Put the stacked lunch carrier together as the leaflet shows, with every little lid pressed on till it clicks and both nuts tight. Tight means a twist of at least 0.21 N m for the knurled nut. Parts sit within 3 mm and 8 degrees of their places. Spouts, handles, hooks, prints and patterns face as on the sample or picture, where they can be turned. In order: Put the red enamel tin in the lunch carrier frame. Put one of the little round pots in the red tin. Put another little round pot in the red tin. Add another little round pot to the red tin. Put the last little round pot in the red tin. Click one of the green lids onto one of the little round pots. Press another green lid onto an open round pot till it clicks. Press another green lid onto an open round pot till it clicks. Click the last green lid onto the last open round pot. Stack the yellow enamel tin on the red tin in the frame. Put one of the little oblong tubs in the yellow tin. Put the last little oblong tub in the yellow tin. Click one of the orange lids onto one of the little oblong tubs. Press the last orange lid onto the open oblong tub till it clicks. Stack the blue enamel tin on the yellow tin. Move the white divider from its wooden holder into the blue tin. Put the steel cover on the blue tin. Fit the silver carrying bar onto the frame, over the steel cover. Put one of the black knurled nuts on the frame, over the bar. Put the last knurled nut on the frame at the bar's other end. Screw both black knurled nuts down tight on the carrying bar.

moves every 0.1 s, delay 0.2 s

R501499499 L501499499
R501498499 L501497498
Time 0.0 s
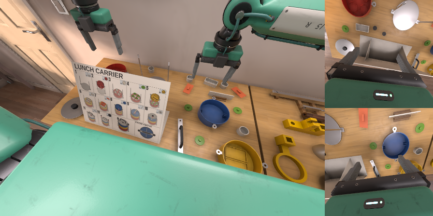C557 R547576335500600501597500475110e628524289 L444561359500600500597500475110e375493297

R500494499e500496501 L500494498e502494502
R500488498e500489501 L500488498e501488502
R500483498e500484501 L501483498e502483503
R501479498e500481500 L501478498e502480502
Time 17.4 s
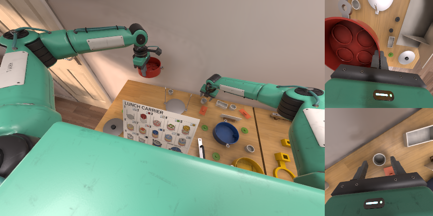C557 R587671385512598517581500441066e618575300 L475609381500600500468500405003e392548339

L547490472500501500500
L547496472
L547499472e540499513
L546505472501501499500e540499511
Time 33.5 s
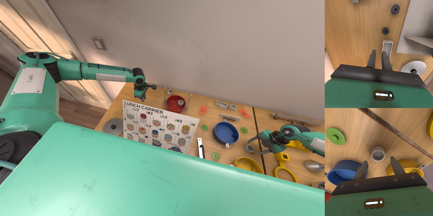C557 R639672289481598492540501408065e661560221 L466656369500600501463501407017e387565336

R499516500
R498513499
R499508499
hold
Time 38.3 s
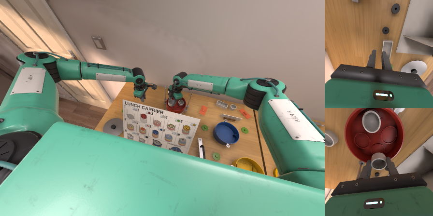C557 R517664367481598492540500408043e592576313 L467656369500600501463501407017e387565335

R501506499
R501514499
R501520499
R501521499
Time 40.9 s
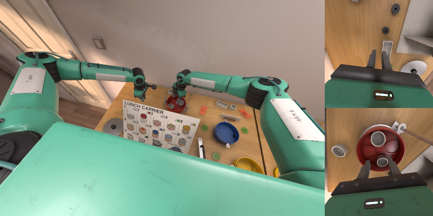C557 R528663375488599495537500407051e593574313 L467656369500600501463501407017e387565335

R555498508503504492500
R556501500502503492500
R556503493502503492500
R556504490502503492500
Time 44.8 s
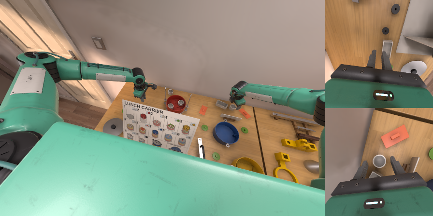C557 R641673368540591507516501401066e632567290 L466656369500600501463501407017e387565336

R499511498
R499505499
hold
hold
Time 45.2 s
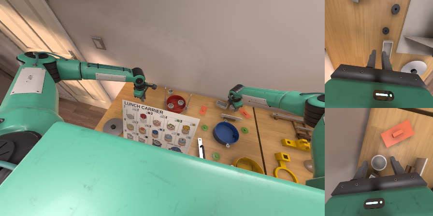C557 R641680368540591507516500401066e630572291 L466656369500600501463501407017e386565335

R500499498500501499460
R500499498500501499460
R500498499500500500460
R500498499500500500490
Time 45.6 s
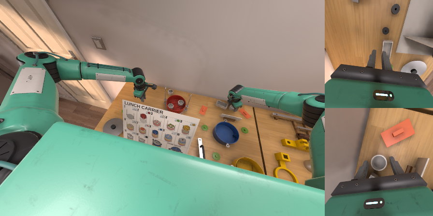C557 R641680368541591507515500401051e629572291 L466656369500600501463501407017e386565335

R500497499501500500490
R500492499501500500490
R499484498
R493476498500502500500
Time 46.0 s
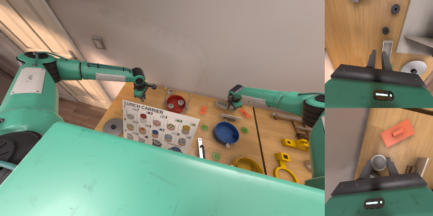C557 R641680368541591507515501401043e630572291 L466656369500600501463501407017e386565335

R487470498499505500500
R478463498499508500500
R470459497500510500500
R467456496500511500500
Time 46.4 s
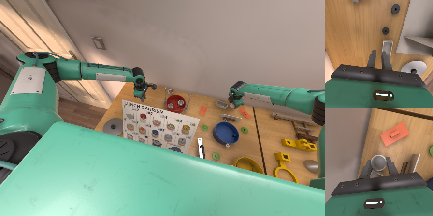C557 R638671368541591506512501401043e632566290 L466656369500600501463501407017e386565335

R466455496500512500500
R466456497500512500500e490477510 Le502501501
R466457497499512500500
R466456497499512500500
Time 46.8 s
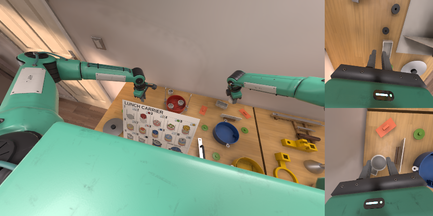C557 R625653367541591499496501400043e632556292 L466656369500600501463501407017e387565335

R465457497500512500500
R463460497500512500500
R459464496500512500500
R455470496500512500500
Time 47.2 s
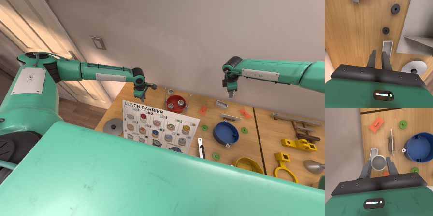C557 R610635366540591492478501402043e628546295 L466656369500600501463501407017e387565335

R451476496500513500500
R448483496499513500500e470494520
R446489495499512500500
R445494496500511500500
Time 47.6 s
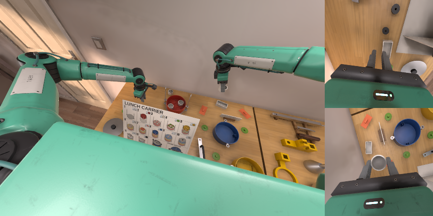C557 R591621365538591485460501408043e620541301 L466656369500600501463501407017e387565335

R446497496501511501500
R446499495501512501500
R446501495500512500500
R446506496500512500500
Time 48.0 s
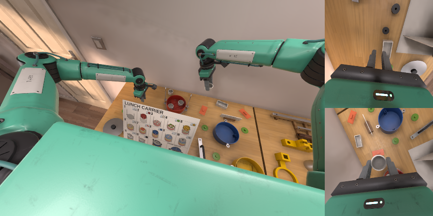C557 R567618364535591478445501417043e607540308 L467656369500600501463501407017e387565335

R448512496500513500500
R455524496500514501500
R465535496501515501500
R478545496501514500500
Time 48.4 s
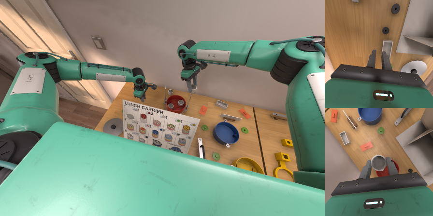C557 R544621363530591472430501429043e592545316 L467656369500600501463501407017e387565335

R488551497500513500500
R495553497500512501500e486533501
R499550498501511501500e488531500
R500542498501509500500e490530498
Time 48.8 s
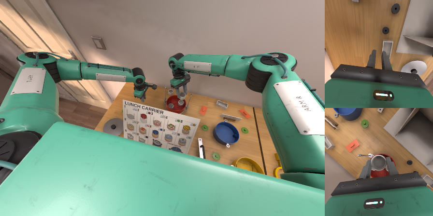C557 R532640362523591466416501445043e582558318 L467656369500600501463501407017e387565335

R500535498501507500500e490527498
R500524498501505500500
R501515498501503500500
R501507499
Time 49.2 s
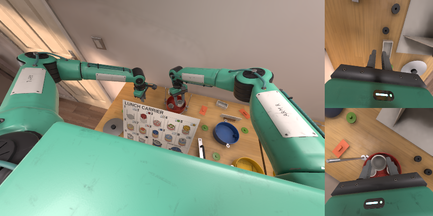C557 R532659362518591463410500457043e579570318 L467656369500600501463501407017e387565335

hold
R500499498500500500500
hold
hold
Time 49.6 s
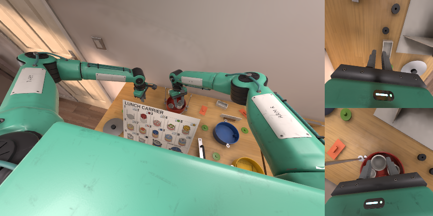C557 R532664362517592463408501460043e578573317 L467656369500600501463501407017e387565335

R501498499
R502498499
R502498499
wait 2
R501503498
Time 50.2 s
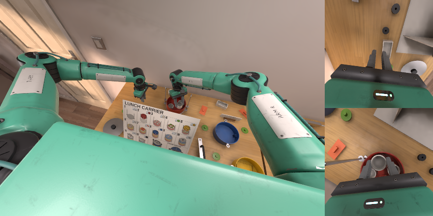C557 R532663362517592463408501460043e578573317 L467656369500600501463501407017e387565335

R500509498
R500516498
R500519499
R501518499
R501514498
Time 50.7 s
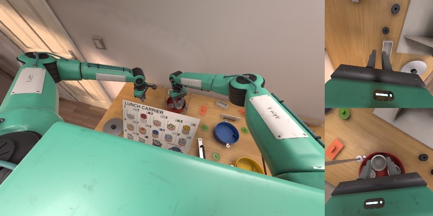C557 R532667362517591463408501460043e576576317 L467656369500600501463501407017e387565335

R501510498
R501507498
R501506499
R501505499
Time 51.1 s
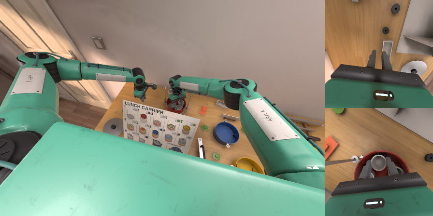C557 R532674362517591463408501460043e574580316 L467656369500600501463501407017e387565335

hold
R500500498
hold
R501499499
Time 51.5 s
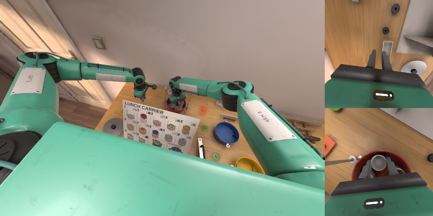C557 R532677362517591463408501460043e573582316 L467656369500600501463501407017e387565335

R501499499
R501499498500500500510 L501499499
R501499498500500500508 L503499502500497500500
R501499499 L506498506500494499500
L510496511500490499500e511499507
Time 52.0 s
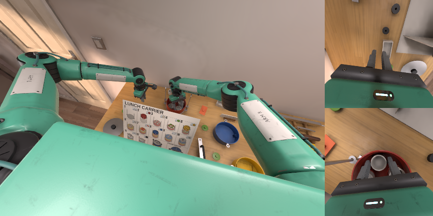C557 R532677362517591463408501460052e572582316 L467656369500600501463501407017e387565335

R501498498 L513496515500485499540e515500509
R501492498 L516495519501482498540e516501509
R501484499 L518495520501482498539
R501475500 L519494520501482498500
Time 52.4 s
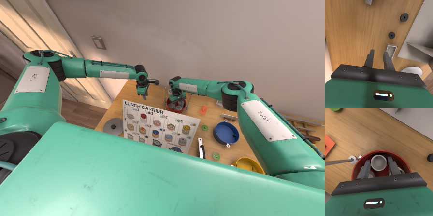C557 R532676361517591463408501460051e573582316 L471655375502600501481501402038e391565338

R504470504501499501500 L520494520501481497500
R510471515504495502500 L521493521501481497500
R517477526506490504500 L522493521501482498500
R523482533507487505500 L524492521501482498500
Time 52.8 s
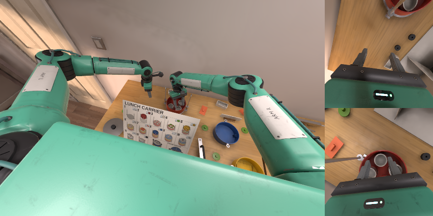C557 R533666364517592465409501458051e576576317 L479653384505600503509502400066e398566341

R527485536508486506500 L527492521501481498500
R531488530508486506500 L528493518501481498500e529499510
R536490521509486506500 L528494515502482498500e529501509
R541492510508486507500 L527495513502482498500e525503506
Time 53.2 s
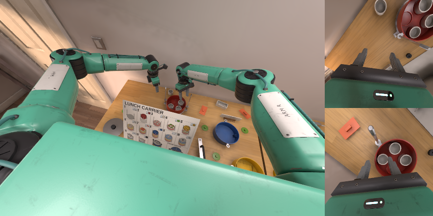C557 R543659378515596478419499442051e581570317 L490650394507600505536502407066e408567345

R545495500507486507500 L525498510502481498500e526505506
R546498493507486507500 L524500508502481498500
R545498490506487507500 L523502506502481498500
R537499490505490506500 L521504505502482498500
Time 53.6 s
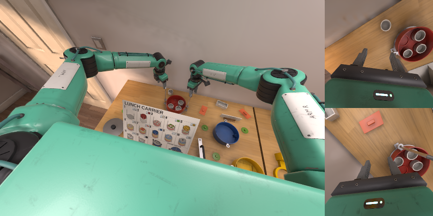C557 R560656382509599492433500426051e597566313 L501649399508599509561503420066e418568348

R530500492504492504500 L520505505502482498500
R520500494502494503500 L519506503502481498500
R513499495501496502500 L518507503502481499500
R506499497 L517510504502481499500e527507501
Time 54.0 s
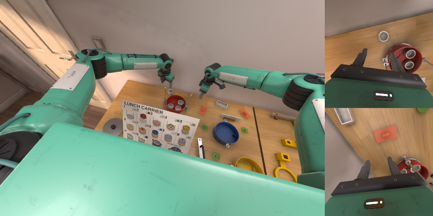C557 R575656379502600500445501417051e615564304 L510651402508599514580502440066e426570349

L515513504502482499500e526508500
L512518504502482499500e525514498
L509522505502483498500e523515497
L505524507502485498500e522517496
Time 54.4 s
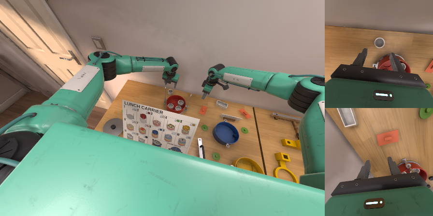C557 R578656378500600500447500415051e618564302 L517657404505598518594502465066e436573350

L500525507501488499500
L498520505501492500500
L498514503501495500500
L498506501
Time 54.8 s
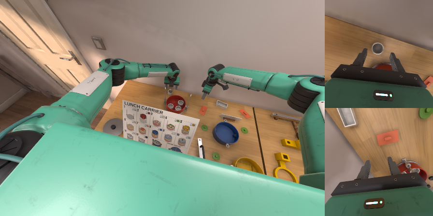C557 R578657378500600500447500415051e618564302 L519668408502598520599501485066e444580348

hold
hold
hold
hold
R499499499 L499499500
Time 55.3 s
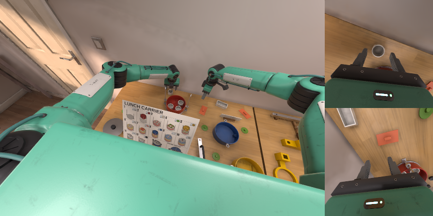C557 R578657378500600500447500415051e618564302 L519671408502598521599501488066e446582347

hold
hold
R499500498
hold
R499499499
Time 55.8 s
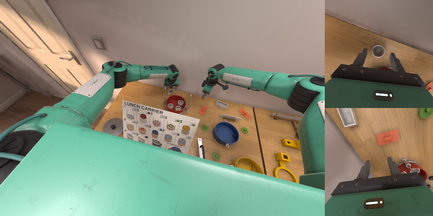C557 R577657378500600500447500415051e618564302 L518671409502598521599501488066e446582347

R499499496 L499502499
R499502489501499500500 L499508499
R499506478501498500500e510498493 L499514499
R499509466500497500500 L500516498
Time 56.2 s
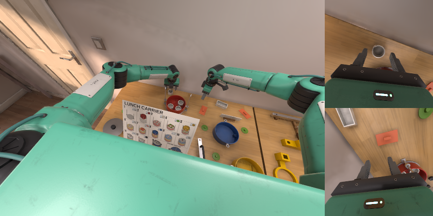C557 R577657377500600500447500415051e618564302 L518672409502598521599501488066e446583347

R499512457500496500487 L500516498
R499514452500495500500 L499512498
R498515450499495500500 L499507499
R498515450499495500500 L499503499
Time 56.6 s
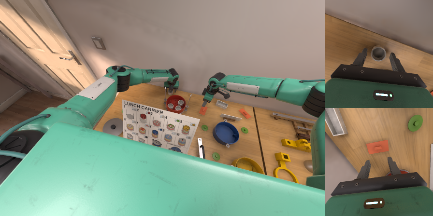C557 R577662362501600501451501413041e625563296 L518679409502598521599501488066e448587345

R498515451500495500500 L499500499500500499460
R498514452500495500500e514502485 L499499499500500499460
R498512457500496500500 L499499499500500500460
R498510464499497500500 L499499499500500500490
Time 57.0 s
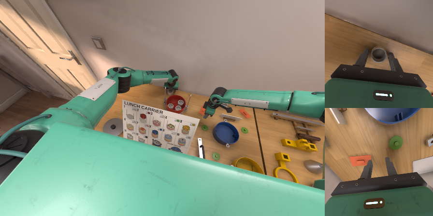C557 R576668341500600501458501409038e634564288 L518680409502598521599500488047e449588345

R499508473499498500500 L499499499500500500490
R499505482500498500500 L499499499500500500490
R499503489 L499495499e504496500
L499489499
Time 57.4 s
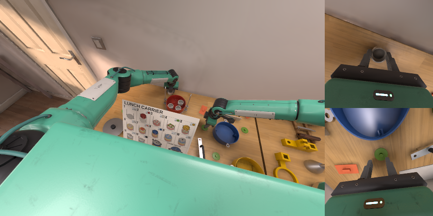C557 R576673328500600501462501407038e638565283 L518680409502598521599500488043e449588345

L499482498500499500500
L499476495500496500500
L500470493500492500500
L500466488500487500500
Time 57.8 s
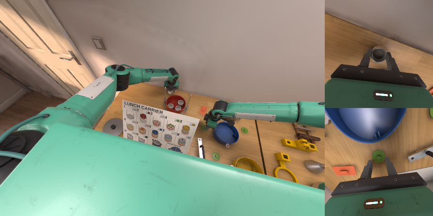C557 R576674326500600501463501407038e639566282 L518675409502598521599500489043e448586346

L501468482500484500500e493482505
L502476476500483500500e496485504
L504488469500483500500e499493502
R499499499 L505499464500484500500
